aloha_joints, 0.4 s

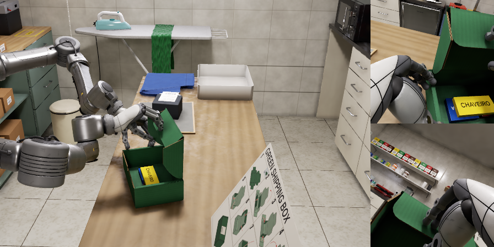R joints 80 53 -95 116 -17 -77 116, 718 -89 201, 80 9 -59, 59 2 81, 35, tips 11 4 134, 24 53 135, 6 57 135, -12 55 131. L joints 81 52 -93 115 30 -43 140, 666 3 88, 5 -68 -73, -97 -20 11, 70, tips 11 -7 133, 27 -93 135, 7 -93 135, -11 -95 132. Torso joints 664. Base. Camera 562 -1268 792, 19 88 -44, 98 -20 1
[1.411, 0.916, -1.627, 2.006, 0.527, -0.752, 2.438, 0.68, 0.011, -0.007, 0.133, 0.027, -0.093, 0.135, 0.007, -0.093, 0.135, -0.011, -0.095, 0.132, 1.391, 0.933, -1.665, 2.026, -0.288, -1.341, 2.031, 0.34, 0.011, 0.004, 0.134, 0.024, 0.053, 0.135, 0.006, 0.057, 0.135, -0.012, 0.055, 0.131, 0.664, 0.000, 0.000, 0.000]

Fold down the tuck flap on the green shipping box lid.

[1.384, 0.894, -1.633, 1.992, 0.483, -0.767, 2.446, 0.65, 0.012, -0.010, 0.134, 0.025, -0.093, 0.135, 0.007, -0.093, 0.135, -0.011, -0.095, 0.132, 1.423, 0.947, -1.654, 2.044, -0.173, -1.307, 1.995, 0.33, 0.011, 0.004, 0.134, 0.024, 0.053, 0.135, 0.005, 0.055, 0.134, -0.012, 0.055, 0.131, 0.662, 0.000, 0.000, 0.000]
